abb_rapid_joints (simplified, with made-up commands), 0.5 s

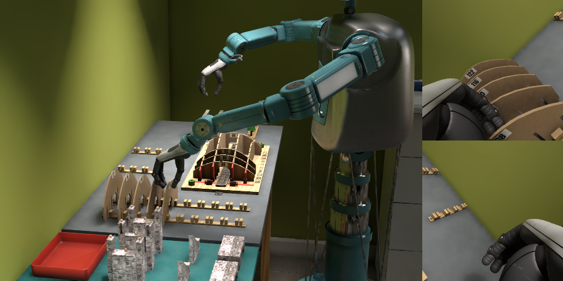R joints 73 73 -77 111 56 -57 46, 501 -358 194, 0 0 -100, 100 1 0, 26, tips 15 27 124, 24 67 126, 7 67 126. L joints 73 43 -88 58 76 -30 10, 647 343 88, 7 -1 -100, -98 19 -7, 15, tips 15 -31 125, 24 -62 126, 7 -62 126. Torso joints 368. Base. Camera 563 2150 817, -2 -95 -31, -100 3 0
T_ROB_R: MoveAbsJ [72.8,72.8,-76.8,110.7,55.5,-56.8,45.8], v10, fine, tool0;
T_ROB_R: g_MoveTo 25.5;
T_ROB_R: Set_thumb [15.1,26.6,124.3];
T_ROB_R: Set_index [23.5,67.0,125.7];
T_ROB_R: Set_middle [6.5,67.2,125.5];
T_ROB_L: MoveAbsJ [73.2,43.0,-88.0,58.4,75.8,-30.2,10.2], v10, fine, tool0;
T_ROB_L: g_MoveTo 15.3;
T_ROB_L: Set_thumb [15.0,-31.5,124.6];
T_ROB_L: Set_index [23.6,-61.6,125.6];
T_ROB_L: Set_middle [6.7,-62.0,125.6];
Set_torso [367.9];
Set_base [0.0,0.0,0.0];

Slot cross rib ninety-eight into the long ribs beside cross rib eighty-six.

T_ROB_R: g_MoveTo 25.8;
T_ROB_R: Set_thumb [15.2,26.3,124.3];
T_ROB_R: Set_index [23.5,67.1,125.7];
T_ROB_R: Set_middle [6.5,67.1,125.5];
T_ROB_L: MoveAbsJ [72.3,42.4,-87.8,57.2,76.0,-29.3,9.4], v20, fine, tool0;
T_ROB_L: g_MoveTo 0.0;
T_ROB_L: Set_thumb [15.1,-41.6,124.6];
T_ROB_L: Set_index [23.7,-50.5,125.8];
T_ROB_L: Set_middle [6.7,-50.6,125.7];
